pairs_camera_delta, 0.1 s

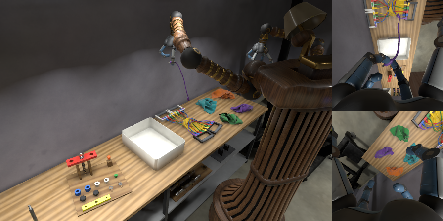R 746 -384 1855, -5 84 54, -70 -42 58, 163, tips 0 -148 155, 79 1 179, 0 35 132, -80 0 179. L 47 -345 1560, -5 84 54, 100 9 -4, 163, tips 0 149 155, 3 -1 171, 0 -34 132, -23 1 182. Base. Camera 1170, 5 -84 -54

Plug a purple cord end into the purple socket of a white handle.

R: position x=-1 y=+0 z=-1 rotation rx=+0.1 ry=+0.0 rz=-0.1 grip=-1 thumb thumb_x=+0 thumb_y=+0 thumb_z=+0 index index_x=+1 index_y=+1 index_z=+0 middle middle_x=+0 middle_y=+0 middle_z=+0 ring ring_x=+0 ring_y=+0 ring_z=+0 | L: position x=-1 y=+1 z=-1 rotation rx=+0.0 ry=+0.1 rz=-0.1 thumb thumb_x=+0 thumb_y=+0 thumb_z=+0 index index_x=-9 index_y=+1 index_z=-6 middle middle_x=+0 middle_y=+1 middle_z=+0 ring ring_x=+20 ring_y=+0 ring_z=-10
